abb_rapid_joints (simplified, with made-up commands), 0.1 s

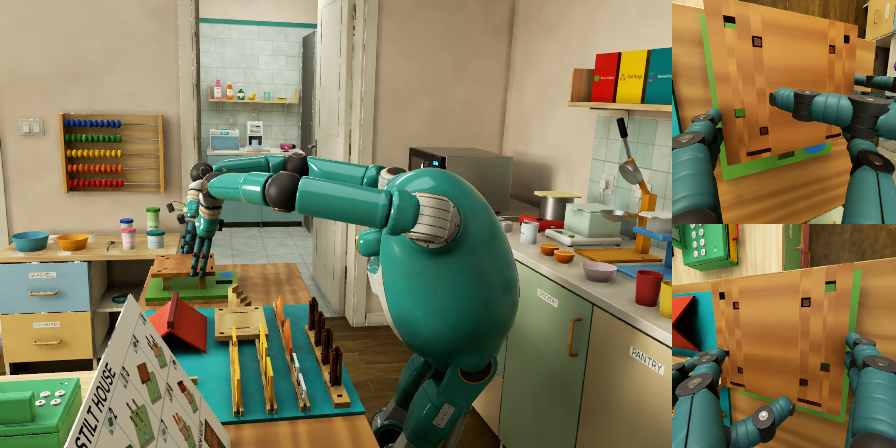R joints 107 50 -85 54 -62 70 -78, 675 -169 113, 15 36 -92, 20 -92 -32, 126, tips 0 -75 146, 12 74 147, -12 74 147. L joints 117 22 -89 55 -75 61 -28, 626 -110 112, 24 -31 -92, 6 -94 33, 126, tips 0 75 145, 12 -74 146, -12 -74 146. Torso joints 443. Base. Camera 340 1560 578, -6 -98 -21, -100 5 3
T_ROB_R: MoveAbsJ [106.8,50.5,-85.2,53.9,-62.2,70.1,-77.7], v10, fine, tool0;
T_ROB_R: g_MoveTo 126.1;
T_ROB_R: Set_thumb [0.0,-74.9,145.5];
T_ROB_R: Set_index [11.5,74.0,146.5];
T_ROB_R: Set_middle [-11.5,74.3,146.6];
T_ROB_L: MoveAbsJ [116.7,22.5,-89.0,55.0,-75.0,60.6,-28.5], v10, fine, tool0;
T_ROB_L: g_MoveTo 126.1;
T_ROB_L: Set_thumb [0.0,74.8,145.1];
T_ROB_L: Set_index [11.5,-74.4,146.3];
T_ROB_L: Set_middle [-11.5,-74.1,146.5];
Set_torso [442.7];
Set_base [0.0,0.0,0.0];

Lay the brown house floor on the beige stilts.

T_ROB_R: MoveAbsJ [106.6,50.4,-84.7,53.9,-61.3,70.2,-78.1], v60, fine, tool0;
T_ROB_R: g_MoveTo 115.7;
T_ROB_R: Set_thumb [0.0,-75.0,145.5];
T_ROB_R: Set_index [11.5,61.6,150.7];
T_ROB_R: Set_middle [-11.5,55.8,151.5];
T_ROB_L: MoveAbsJ [116.5,23.3,-88.6,56.4,-75.1,59.3,-28.8], v60, fine, tool0;
T_ROB_L: g_MoveTo 114.7;
T_ROB_L: Set_thumb [0.0,74.9,145.1];
T_ROB_L: Set_index [11.5,-53.4,152.3];
T_ROB_L: Set_middle [-11.5,-61.2,149.6];
Set_base [0.0,0.1,0.0];
